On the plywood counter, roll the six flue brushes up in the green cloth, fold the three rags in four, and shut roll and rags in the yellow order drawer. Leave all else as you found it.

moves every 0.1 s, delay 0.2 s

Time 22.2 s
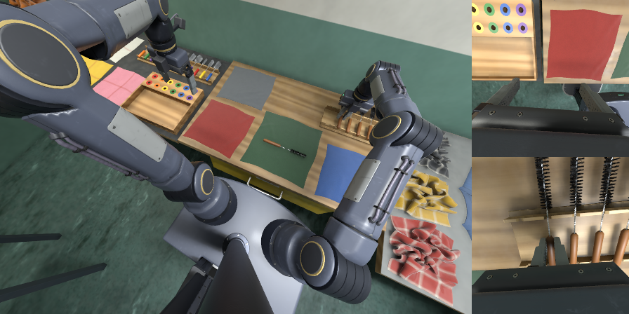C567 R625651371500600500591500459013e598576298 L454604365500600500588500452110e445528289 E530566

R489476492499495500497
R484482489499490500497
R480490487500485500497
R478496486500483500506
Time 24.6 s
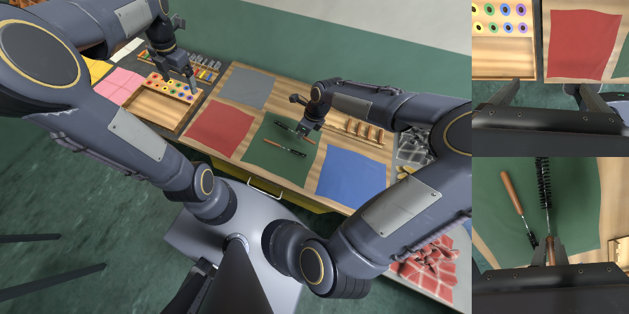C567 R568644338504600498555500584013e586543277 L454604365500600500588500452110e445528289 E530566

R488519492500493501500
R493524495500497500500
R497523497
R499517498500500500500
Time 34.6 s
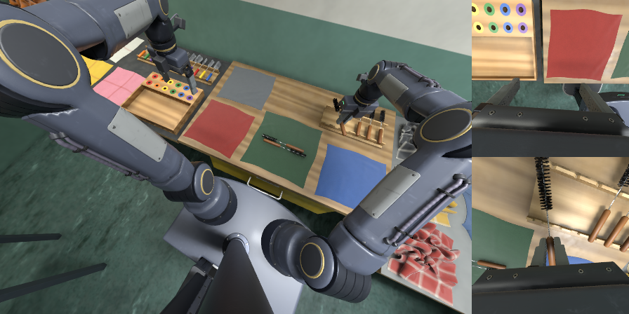C567 R611642354501600499600499505013e596552282 L454604365500600500588500452110e445528289 E530566

R468501483499481500500
R469501484500482500500
R469501484500482501500
R469500483499482500500
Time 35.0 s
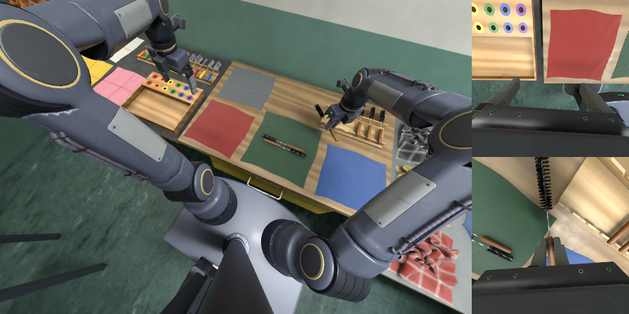C567 R598642347502600498595499531013e593547278 L454604365500600500588500452110e445528289 E530566

R468501483499482500500
R469501483499482500500
R469501484499482500500
R469501484500482500500
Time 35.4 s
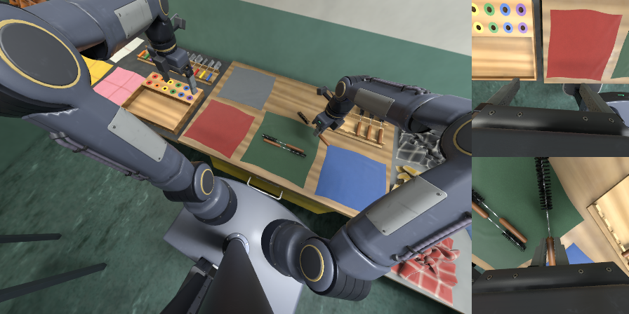C567 R585643340503600498583499555013e590543275 L454604365500600500588500452110e445528289 E530566

R468501483500482500500
R469501483499482500500
R470501484499482500500
R472503485499482501500
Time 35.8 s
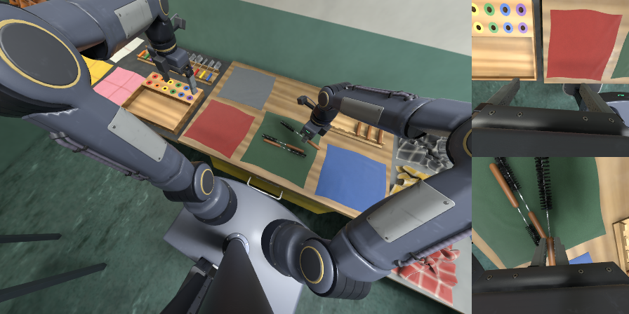C567 R571644334503600498566499575013e587540273 L454604365500600500588500452110e445528289 E530566

R476506487500483501500
R482515490500489500500
R488523493500495500500
R494524496
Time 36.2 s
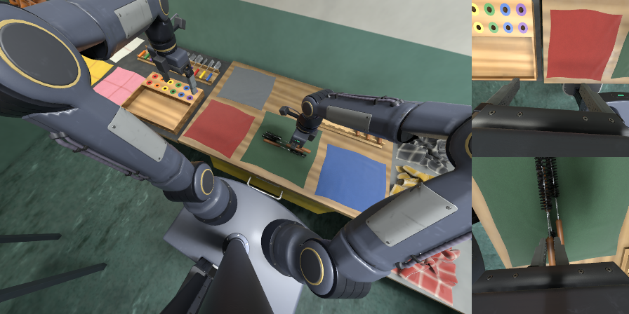C567 R560646328504600498545500589013e585540274 L454604365500600500588500452110e445528289 E530566

R499520498
R501513499
R501507499
R500503499
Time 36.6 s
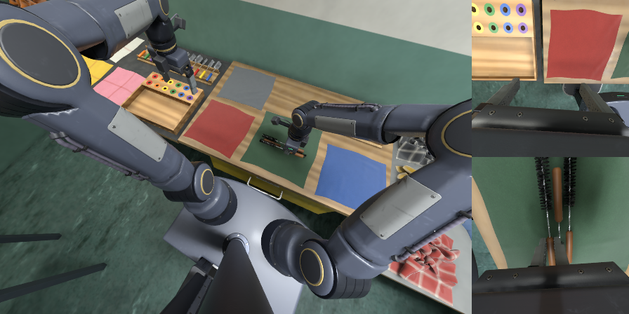C567 R558656327504600498543500590013e584543279 L454604365500600500588500452110e445528289 E530566

hold
R500499499
hold
R500499499500500500510
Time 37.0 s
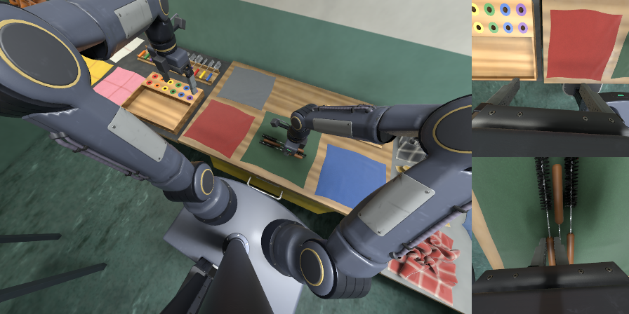C567 R558657327504600498543500590013e584544279 L454604365500600500588500452110e445528289 E530566

R500499499500500500505
hold
hold
hold
hold
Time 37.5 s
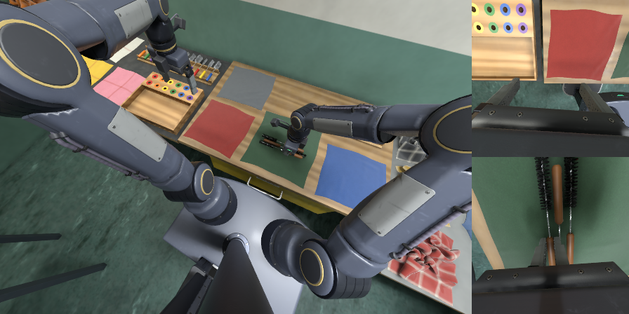C567 R558657327504600498543500590018e584544279 L454604365500600500588500452110e445528289 E530566

hold
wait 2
R500494499
R501488499
R501479499
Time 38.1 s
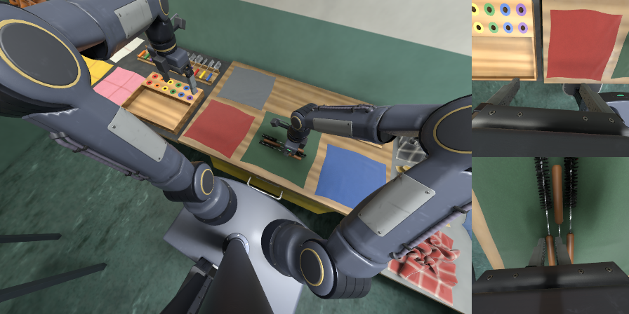C567 R558657327504600498543500590018e584543279 L454604365500600500588500452110e445528289 E530566

R504474500500501500500
R512475503500506500500
R521482507500511500500
R529491510500515500500
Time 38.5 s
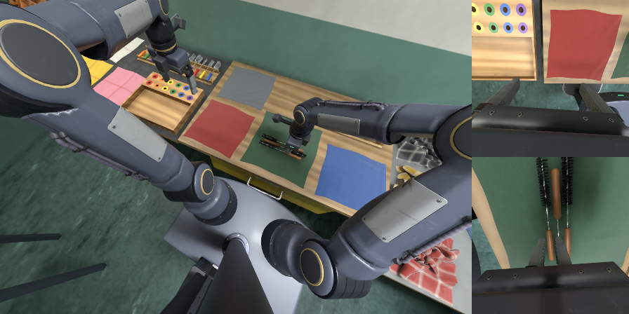C567 R559648327504600498544500590018e585540273 L454604365500600500588500452110e445528289 E530566

R534497512501517500500
R535500512501518500500
R536499513501518500500
R536499513501518500500
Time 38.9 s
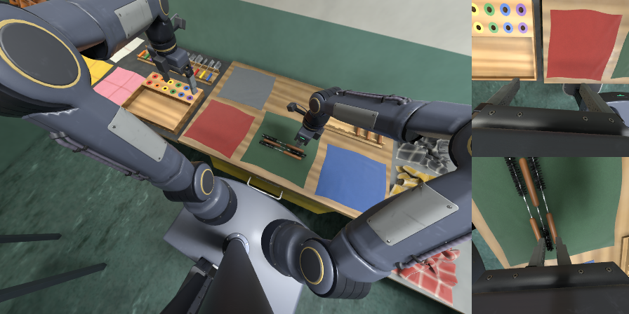C567 R571644332503600498563500578018e589541272 L454604365500600500588500452110e445528289 E530566

R536499513501518500500
R535500513501518500500
R535500513501518500500
R535500512500518500500
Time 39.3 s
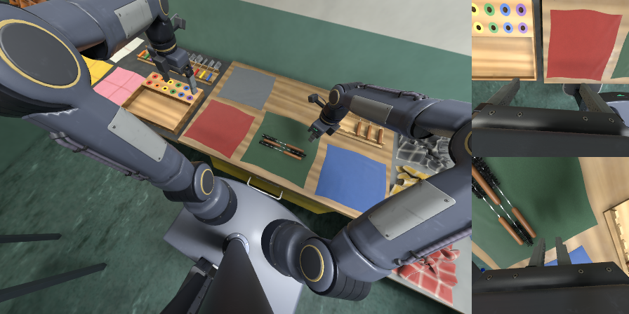C567 R586644338502600498581500558018e592544274 L454604365500600500588500452110e445528289 E530566

R536499512500519500500
R536499513501518500500
R536499513501518500500
R535500513501518500500
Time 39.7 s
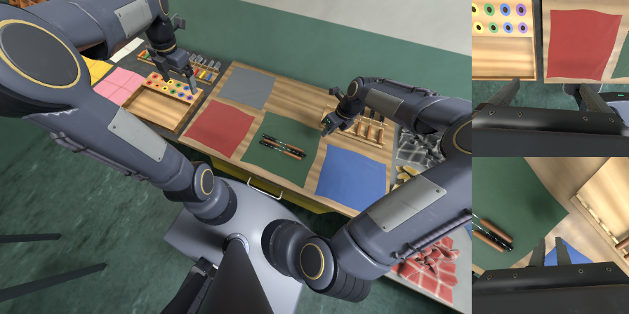C567 R601644344501600498594500534018e596548277 L454604365500600500588500452110e445528289 E530566

R536500514501518500500
R536499513501518500500
R536499513501518500500
R535500512501518499500
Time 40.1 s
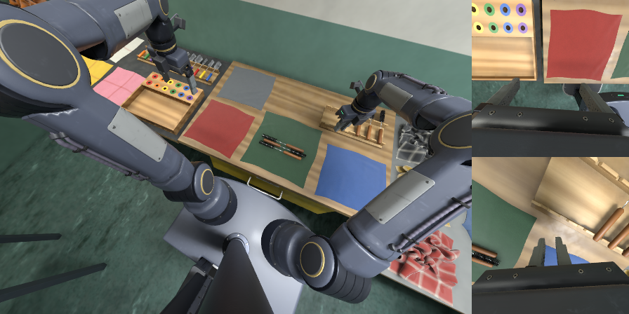C567 R616644351500600499600500509018e600555282 L454604365500600500588500452110e445528289 E530566

R535500513501518499500
R535499513501518500500
R534499513501518500500
R529500510501515500500
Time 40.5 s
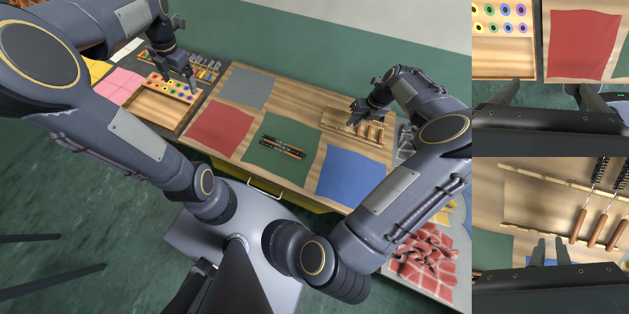C567 R631644357500600499598500482018e603565288 L454604365500600500588500452110e445528289 E530566

R524500509500512500500
R518499506500508500500
R512499504501506500500
R506499501
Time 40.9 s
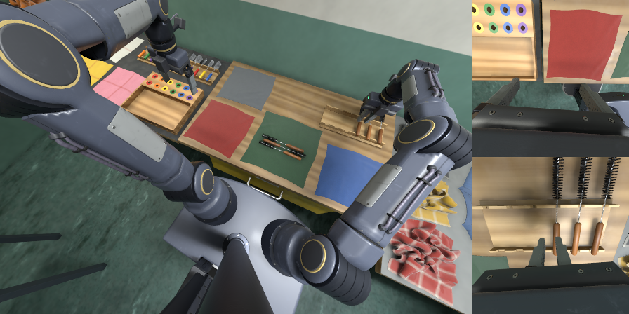C567 R643644361500600499593500463018e606577294 L454604365500600500588500452110e445528289 E530566

hold
hold
hold
hold
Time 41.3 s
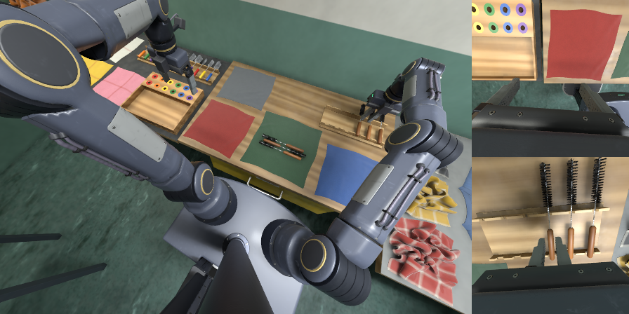C567 R645644362500600500591500459018e606578294 L453604365500600500588500452110e445528289 E530566

R499503499500500500512
R499507499
R500512499
R500514498
R500516498
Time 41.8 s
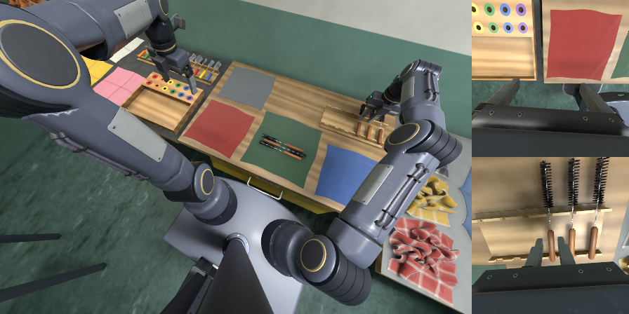C567 R645647362500600500591500459030e606579294 L454604365500600500588500452110e445528289 E530566

R500514499
R500511499
R499507499
R499503499
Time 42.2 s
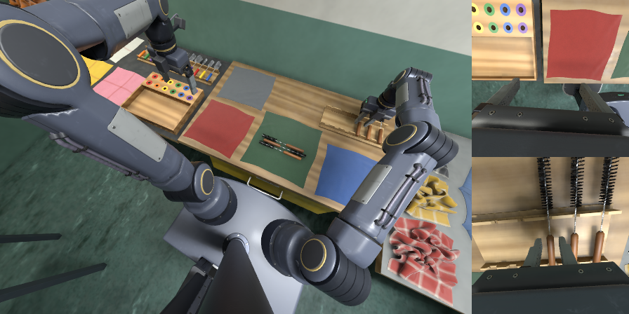C567 R645653362500600500591500459030e607581295 L454604365500600500588500452110e445528289 E530566

R500501499
hold
hold
R500499499500500500496
hold
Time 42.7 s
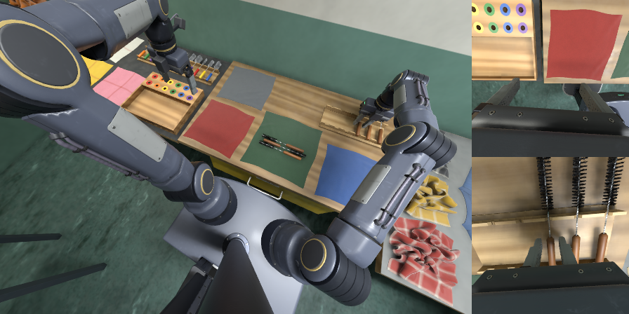C567 R645655362500600500591500459030e607581295 L453604365500600500588500452110e445528289 E530566

hold
hold
R499499499500500500496
hold
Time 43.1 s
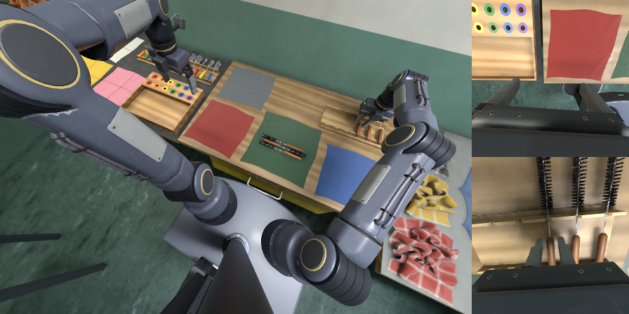C567 R645655362500600500591500459026e607582295 L454604365500600500588500452110e445528289 E530566

R500499499500500500496
hold
R500499498500500500496
hold
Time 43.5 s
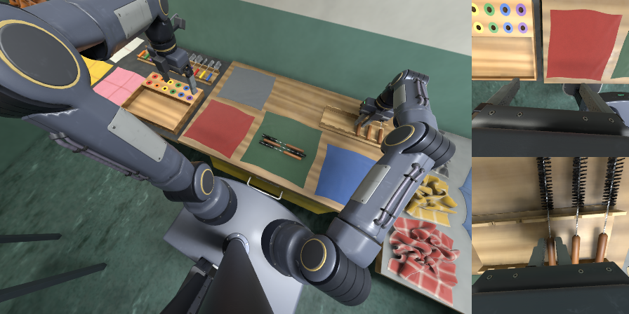C567 R645654362500600500591500459019e607582295 L454604365500600500588500452110e445528289 E530566

R499499499500500499496
hold
hold
hold
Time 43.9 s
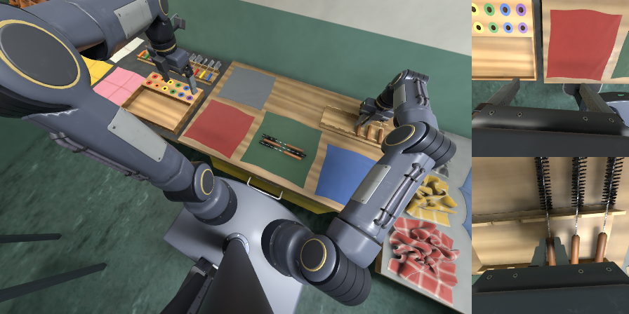C567 R645654362500600500591499459013e607581295 L454604365500600500588500452110e445528289 E530566

R500499499501500501497
R500498499501500501497
R500494499500500500497
R499487498500500499497
R498479497500500500497
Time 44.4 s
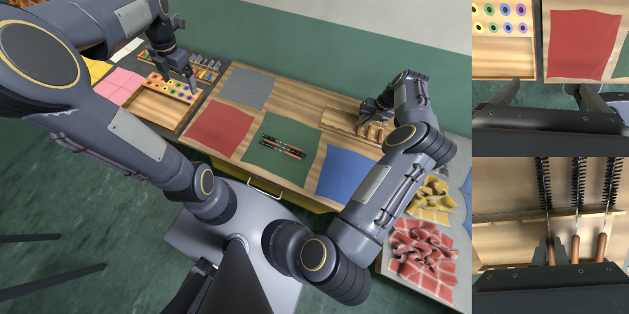C567 R645654362500600500591501459013e607581295 L453604365500600500588500452110e445528289 E530566

R496474496500500500497
R490475495500497500497
R483478492500492500497
R476486490500487500497
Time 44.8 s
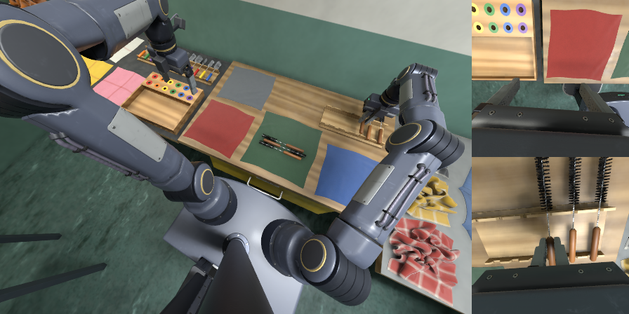C567 R644646361500600500591500459013e605575293 L453604365500600500588500452110e445528289 E530566

R471494489500483500497
R467498488500481500497
R466499488500481500497
R465500488500481500497
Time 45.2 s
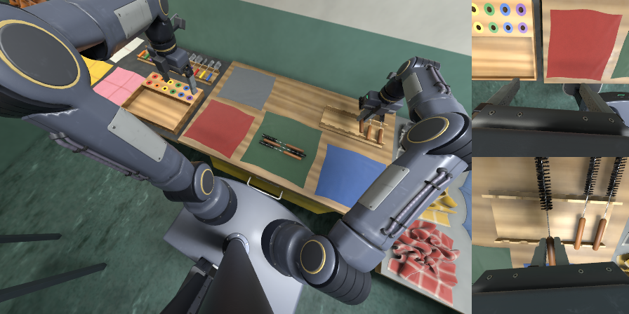C567 R633641357500600500598500479013e602562287 L454604365500600500588500452110e445528289 E530566

R465500488500481500497
R465500488500481501497
R465500488499480501497
R466500488499481500497
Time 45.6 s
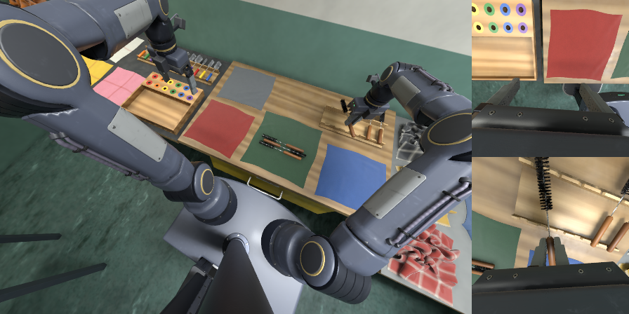C567 R619641353500600500600500507013e599553281 L454604365500600500588500452110e445528289 E530566

R466500489500481500497
R465500488500481500497
R466500488500482500497
R466499488500482500497
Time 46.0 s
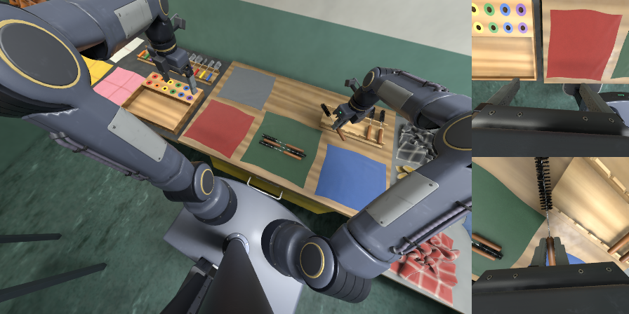C567 R605642348500600500594500534013e596548277 L454604365500600500588500452110e445528289 E530566

R466500488500481501497
R466500488500481501497
R466500488500481500506
R466500488500481500500
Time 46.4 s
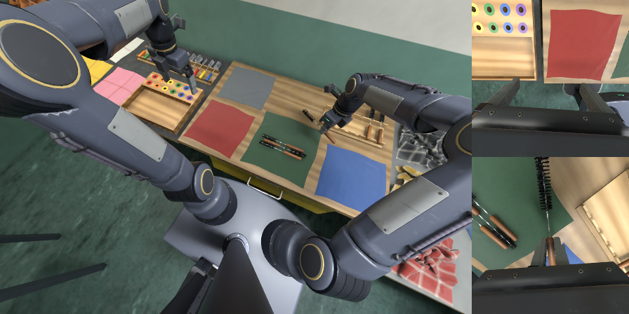C567 R590642343500600500581500559013e593544274 L454604365500600500588500452110e445528289 E530566

R466500488500481500500
R466500488500482501500
R466500488500481501500
R468502489500481500500
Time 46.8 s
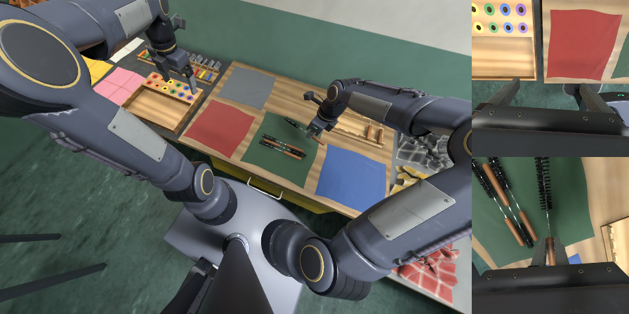C567 R576642338500600500562500578013e590542273 L454604365500600500588500452110e445528289 E530566

R472506490500483500500
R480515492500489500500
R487522495500494500500
R494523497
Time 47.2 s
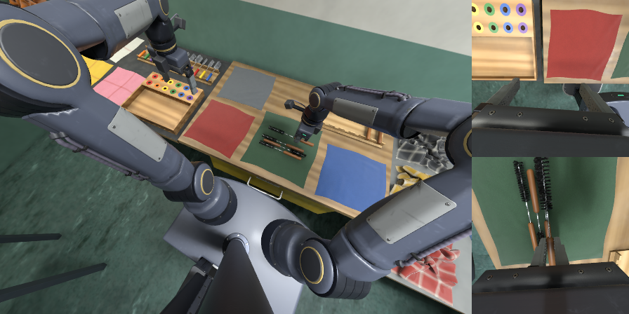C567 R563644334500600500540500592013e587542275 L454604365500600500588500452110e445528289 E530566

R498520498
R500514498
R501508499
hold
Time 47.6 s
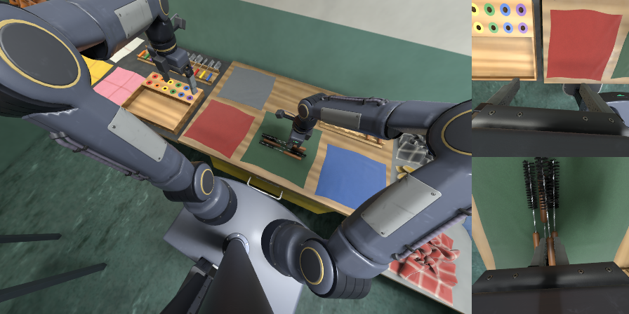C567 R561654333500600500537500593013e586545279 L454604365500600500588500452110e445528289 E530566

hold
hold
R500499499500500500510
R500500499500500500505
hold
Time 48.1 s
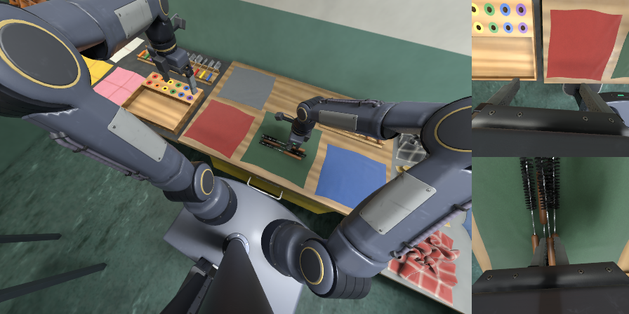C567 R561655334500600500538500593013e586545280 L454604365500600500588500452110e445528289 E530566

hold
hold
hold
hold
hold
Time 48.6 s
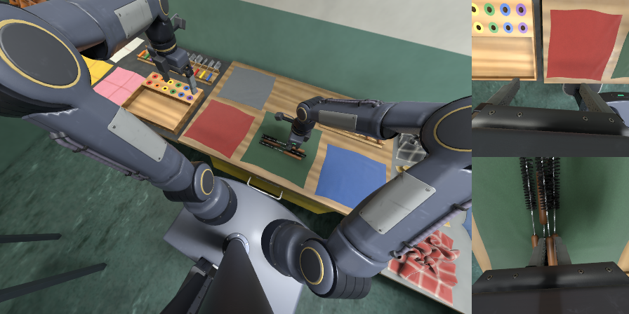C567 R561655334500600500538500593018e586545280 L454604365500600500588500452110e445528289 E530566

hold
R500493499
R501486499
R503479499
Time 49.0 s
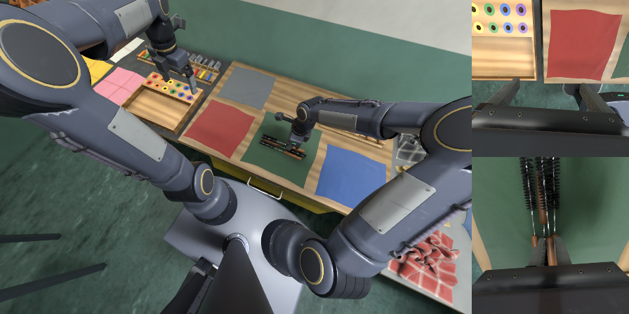C567 R561654334500600500538500593018e586545279 L454604365500600500588500452110e445528289 E530566

R507476500500501500500
R515480503500507500500
R525488505500513500500
R533495507500517500500
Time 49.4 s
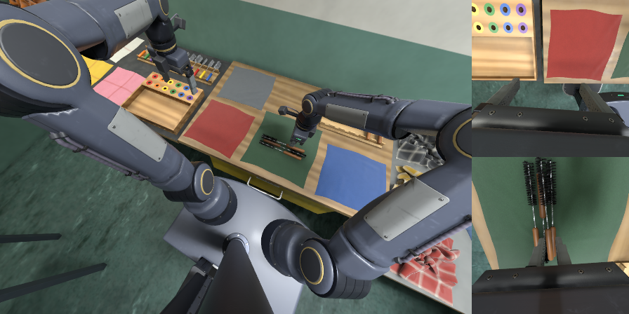C567 R564646334500600500541500591018e588542275 L454604365500600500588500452110e445528289 E530566

R536498507500518500500
R539500508500519500500
R539500508500519500500
R538500508500519500500
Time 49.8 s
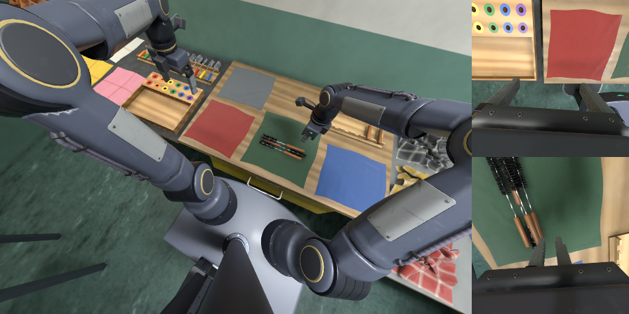C567 R579644338500600500563500578018e591543274 L454604365500600500588500452110e445528289 E530566

R538499508501519500500
R538499508501518500500
R539499508500519499500
R538500508500519500500
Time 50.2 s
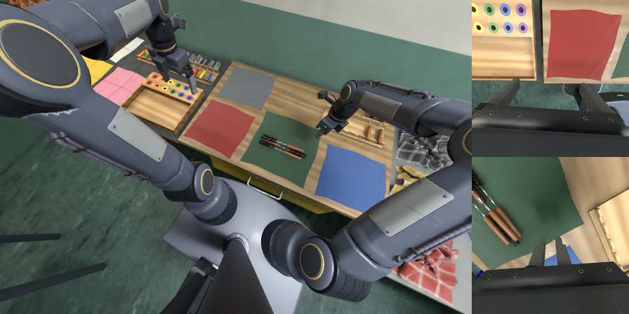C567 R595644342500600500582500558018e595546274 L454604365500600500588500452110e445528289 E530566

R539500509500519500500
R538499508500518500500
R537499508500518499500
R538499508501519499500
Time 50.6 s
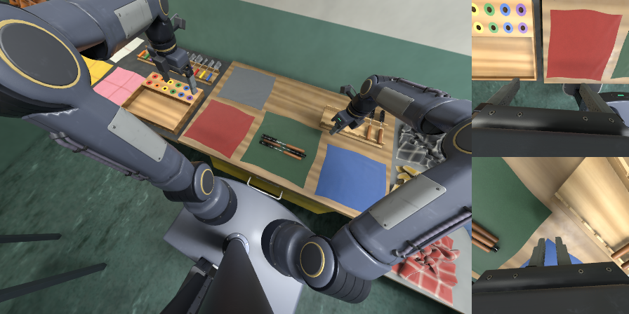C567 R611644346499600500594501533018e599550277 L454604365500600500588500452110e445528289 E530566

R538500508501519500500
R538500508500518500500
R539499508500518500500
R538499509500519500500
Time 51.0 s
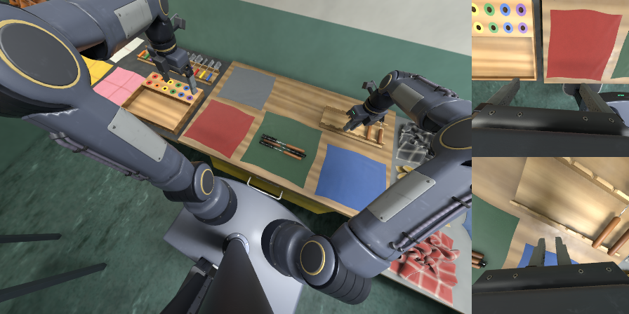C567 R626644350500600500600500507018e602557281 L454604365500600500588500452110e445528289 E530566

R538499508500519500500
R537500508500518499500
R535500508501517499500
R531500507501515499500
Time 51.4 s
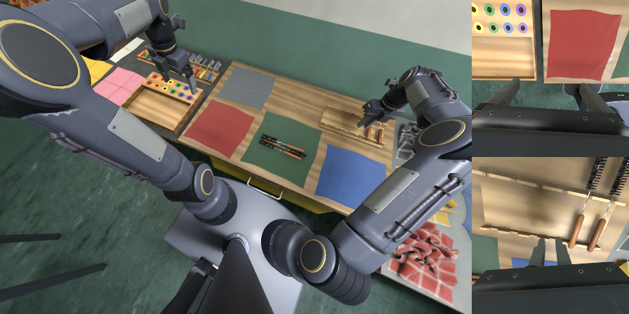C567 R642644354500600500598500480018e607567287 L454604365500600500588500452110e445528289 E530566

R525499505500512500500
R518499504500509500500
R513499502500506500500
R507499500
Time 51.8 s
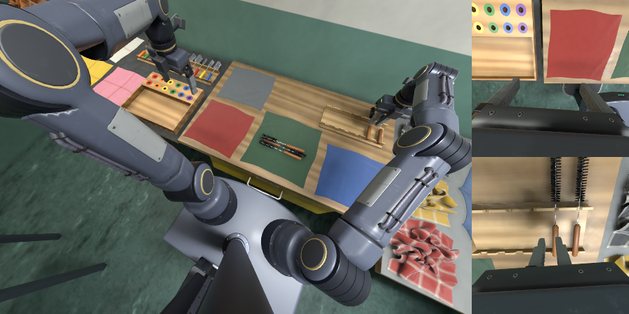C567 R653644357500600500592500462018e610581292 L453604365500600500588500452110e445528289 E530566

R502499499500501499500
R499499499
hold
hold
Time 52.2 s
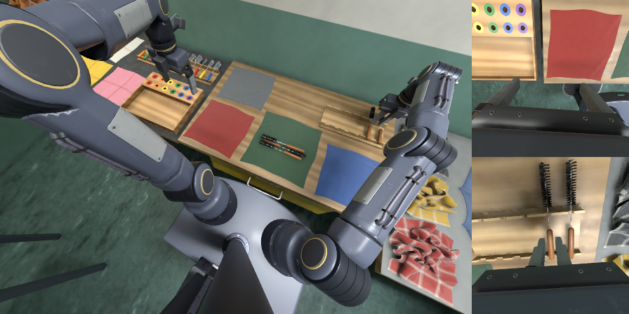C567 R655644357500600500591500459018e610584293 L453604365500600500588500452110e445528289 E530566

R500503499501500500512
R499507499
R499512499
R500515499
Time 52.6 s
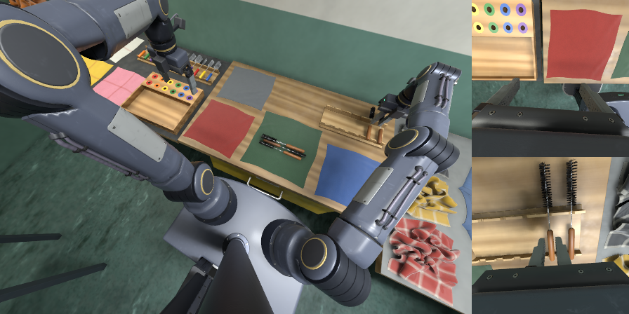C567 R655646358500600500591500459018e610583293 L453604365500600500588500452110e445528289 E530566

R500515498
R500514498
R499511499
R500508499
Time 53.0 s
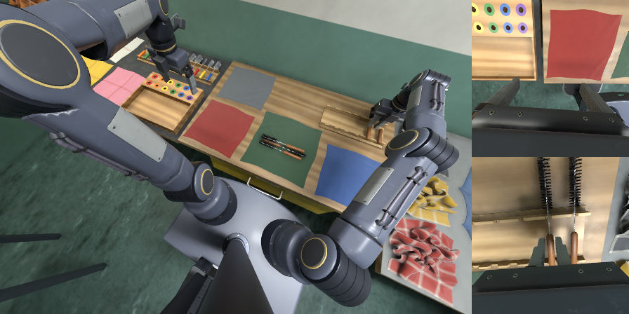C567 R655652357500600500591500459018e611584293 L453604365500600500588500452110e445528289 E530566

hold
hold
R499499499
hold
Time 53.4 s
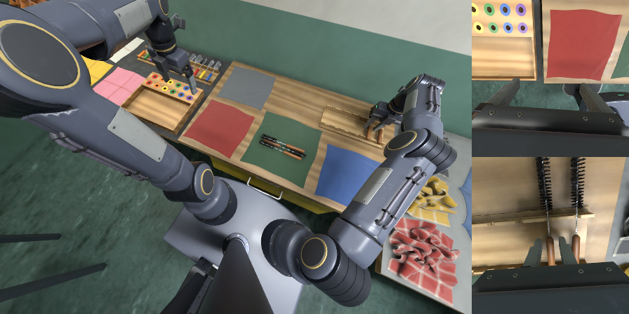C567 R655654358500600500591500459030e611585293 L453604365500600500588500452110e445528289 E530566

hold
hold
R500499499500500500496
hold
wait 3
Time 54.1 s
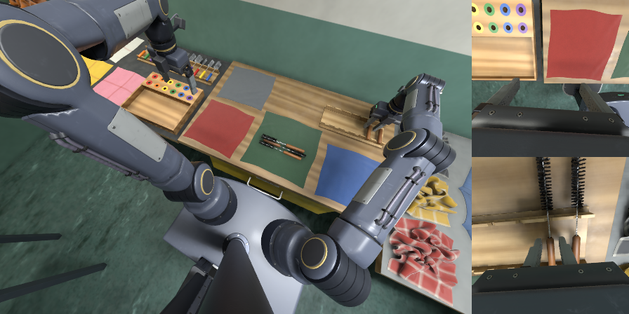C567 R655654358500600500591500459030e611586293 L453604365500600500588500452110e445528289 E530566

R499499498500500500496
hold
R499499499500500500496
R500500499
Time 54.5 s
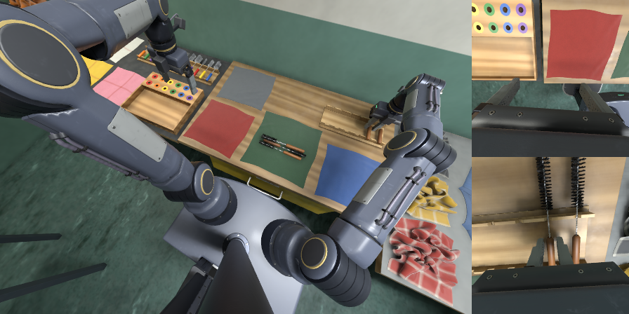C567 R655654357500600500591500459022e611585293 L453604365500600500588500452110e445528289 E530566

R500500499500500500496
hold
R499499499500500500496
hold
